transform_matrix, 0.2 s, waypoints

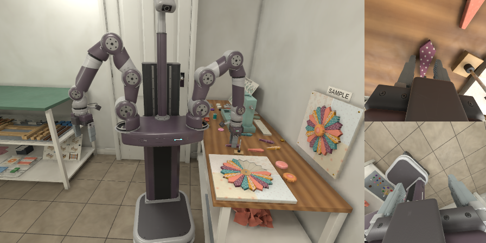R 92 -393 128, 0 0 -100, -56 -83 0, 94. L 45 421 19, 0 0 -100, 99 -13 0, 40. Base. Camera 1006 -48 576, -91 14 -38, 14 99 3
right matrix: 0.830 -0.558 0.005 0.092 -0.558 -0.830 -0.004 -0.393 0.006 0.000 -1.000 0.128; gripper: 0.094
left matrix: 0.132 0.991 0.004 0.045 0.991 -0.132 -0.003 0.421 -0.002 0.004 -1.000 0.019; gripper: 0.040
base: 0.000 0.000 0.000

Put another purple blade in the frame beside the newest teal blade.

right matrix: 0.830 -0.558 0.006 0.092 -0.558 -0.830 -0.003 -0.393 0.006 0.000 -1.000 0.128
left matrix: 0.132 0.991 0.004 0.045 0.991 -0.132 -0.002 0.420 -0.002 0.004 -1.000 0.020; gripper: 0.019
